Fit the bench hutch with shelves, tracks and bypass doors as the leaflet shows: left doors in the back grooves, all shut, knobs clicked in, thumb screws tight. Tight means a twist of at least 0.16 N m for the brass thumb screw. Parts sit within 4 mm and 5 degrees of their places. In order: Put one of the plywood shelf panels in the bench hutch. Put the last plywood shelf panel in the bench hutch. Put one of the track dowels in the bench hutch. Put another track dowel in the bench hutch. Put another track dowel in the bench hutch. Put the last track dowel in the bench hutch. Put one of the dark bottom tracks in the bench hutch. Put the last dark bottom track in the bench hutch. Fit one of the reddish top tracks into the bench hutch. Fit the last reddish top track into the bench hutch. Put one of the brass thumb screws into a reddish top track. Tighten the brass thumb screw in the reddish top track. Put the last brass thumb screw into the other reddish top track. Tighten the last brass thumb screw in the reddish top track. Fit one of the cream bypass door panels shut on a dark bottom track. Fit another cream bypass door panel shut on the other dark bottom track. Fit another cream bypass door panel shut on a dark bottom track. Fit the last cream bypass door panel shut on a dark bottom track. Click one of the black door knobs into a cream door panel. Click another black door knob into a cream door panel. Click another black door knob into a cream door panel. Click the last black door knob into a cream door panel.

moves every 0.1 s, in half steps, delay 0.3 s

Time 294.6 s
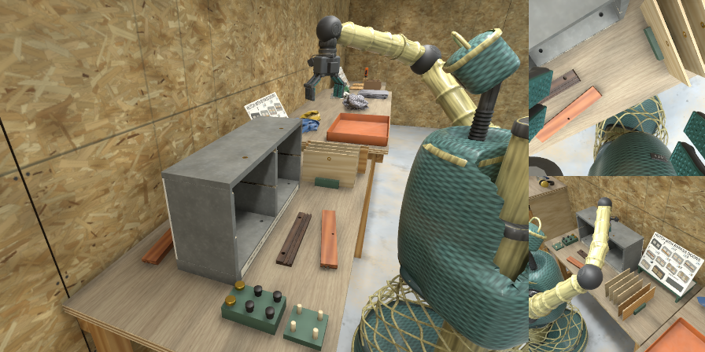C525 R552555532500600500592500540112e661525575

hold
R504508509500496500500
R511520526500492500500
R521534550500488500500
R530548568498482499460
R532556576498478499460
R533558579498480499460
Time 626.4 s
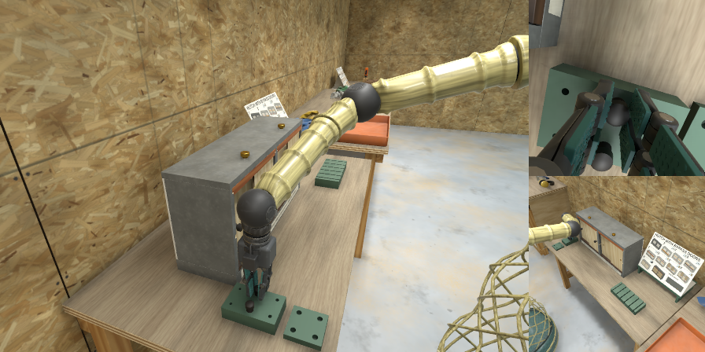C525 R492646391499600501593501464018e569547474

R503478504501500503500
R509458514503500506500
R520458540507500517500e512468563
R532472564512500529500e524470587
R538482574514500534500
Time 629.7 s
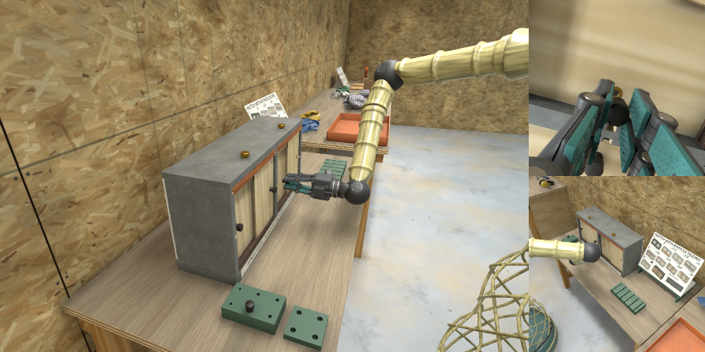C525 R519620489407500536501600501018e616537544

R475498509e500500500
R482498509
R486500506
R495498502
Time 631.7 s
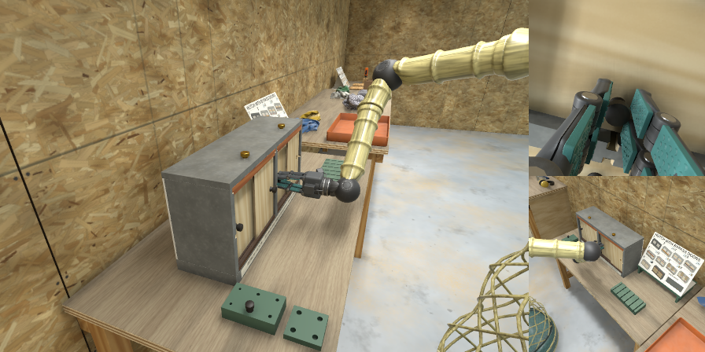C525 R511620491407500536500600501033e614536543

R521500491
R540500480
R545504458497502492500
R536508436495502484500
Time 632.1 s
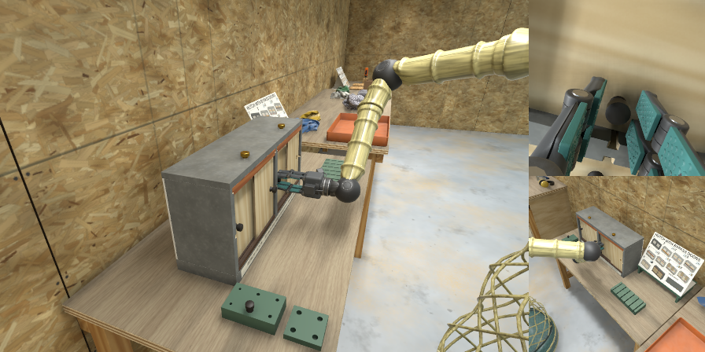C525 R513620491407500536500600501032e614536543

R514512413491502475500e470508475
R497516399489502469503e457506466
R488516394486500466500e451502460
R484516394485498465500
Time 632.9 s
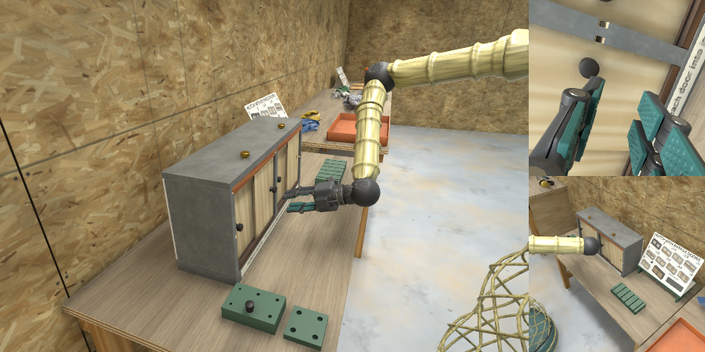C525 R517625456414538534536592487035e600537531

R469510409485500465500e451498443
R466508410485500465500
R466510410485500465500
R466508410485500465500
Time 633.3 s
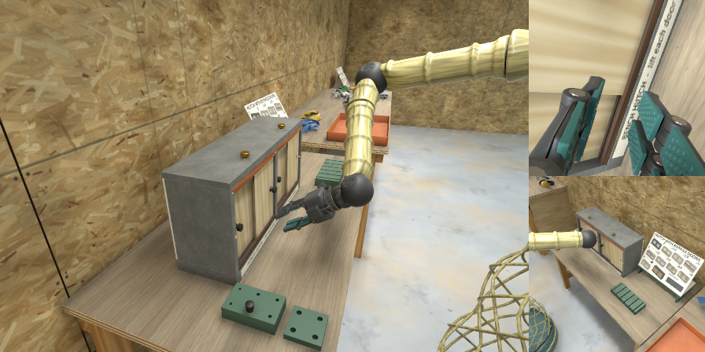C525 R511628435428562529558578478035e589536519

R465510412485500465500e457502432
R466510414486498466500e461508432
R467510417485498465500e464510431
R466510419485498465500e467510430
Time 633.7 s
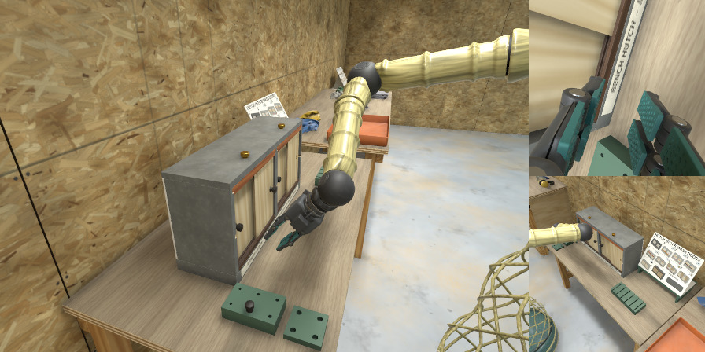C525 R504631416447582522576558470035e579536505

R465510420486498466500e469518425
R466512423486498466500e471522419
R464512422485498465500e473526414
R466512423486500467500e478530409
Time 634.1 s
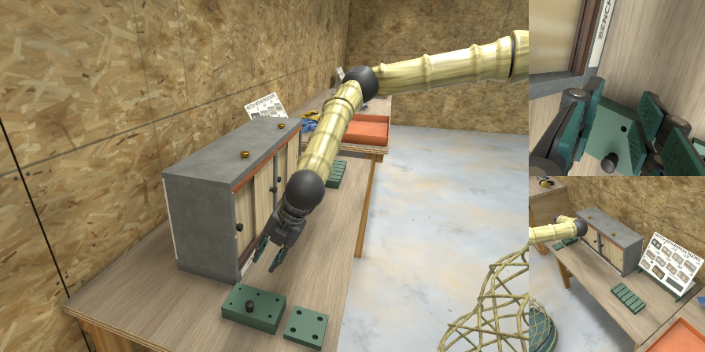C525 R496633398470595513588533466035e571538489

R469510434487502473500
R476508447489502478500
R486504470495500488500
hold
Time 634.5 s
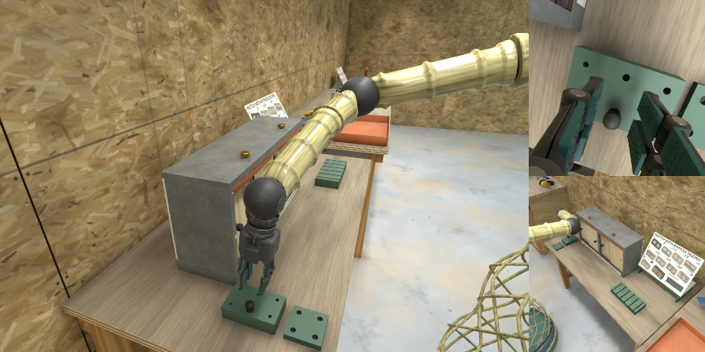C525 R489636382494600503593506464035e566544470

hold
hold
R501500498
R501500498
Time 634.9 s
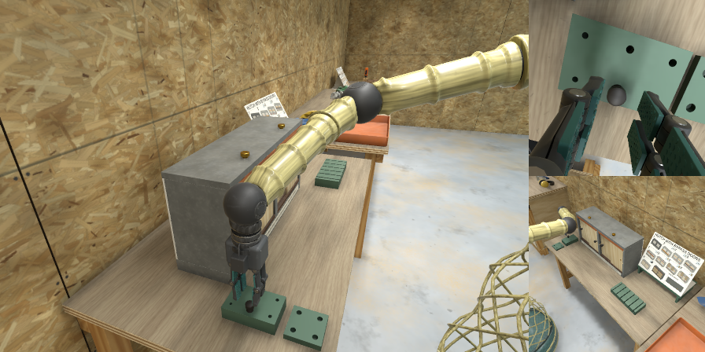C525 R487636378500600500593500464035e566545464

R500500500
hold
R501500503
hold
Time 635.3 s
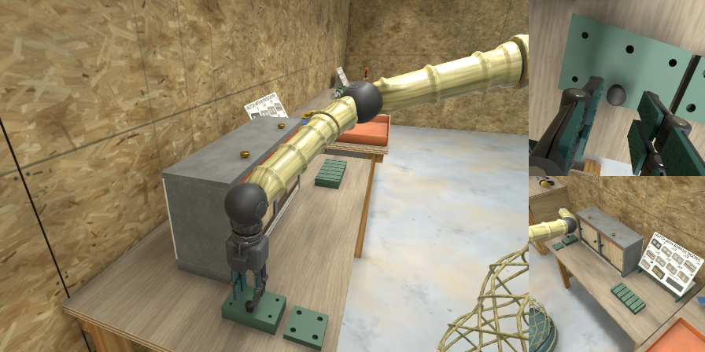C525 R487636378499600501593501464035e566545464

hold
hold
R500518500498500499500
R499536497
R501546498
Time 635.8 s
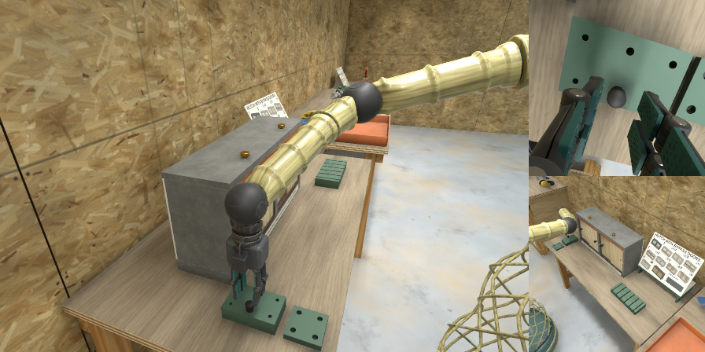C525 R487636379499600500593501464035e566545464

R501542498
R500524500
R500508500
hold
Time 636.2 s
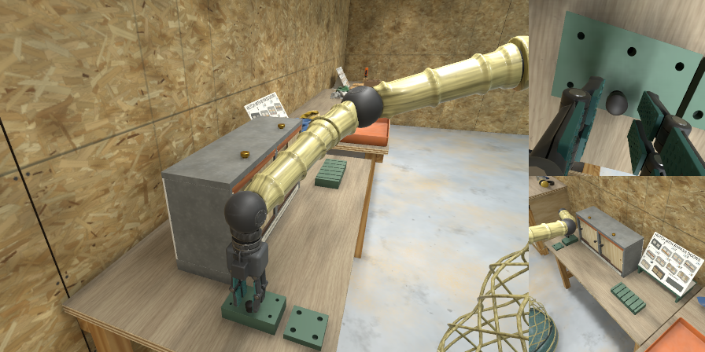C525 R487644378500600500593500464035e567550462

R501500498500500500465
hold
hold
hold
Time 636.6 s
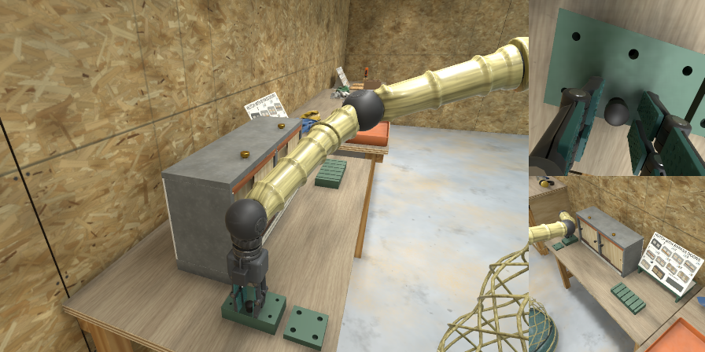C525 R487646378500600500593500464035e567550461

hold
hold
hold
hold
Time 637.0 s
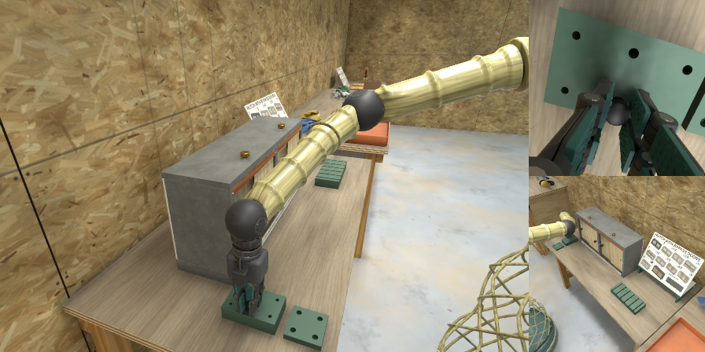C525 R487646378500600500593500464018e567550461

R501500498
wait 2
R503476504502500501500
R508456515504502505500
R521454550515506510500
R537466585526510516500e505460573
R542472601529512518500e509458577
R542474604531514519500e512458572
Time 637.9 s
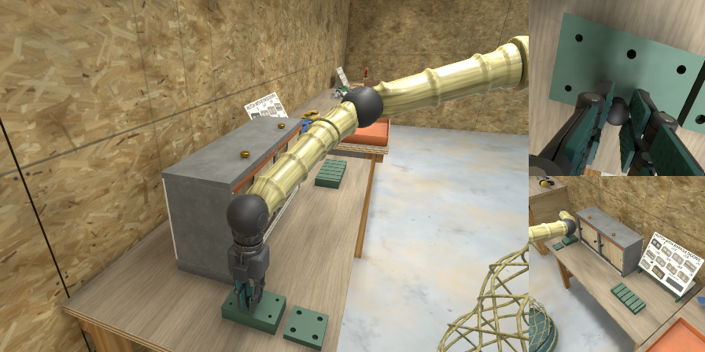C525 R488640381497600503593504463018e566545468

R541474603531514519500e512458563
R543476602531512519500e513462557
R541478606531512519500e515464553
R541480606533514520500e517470550
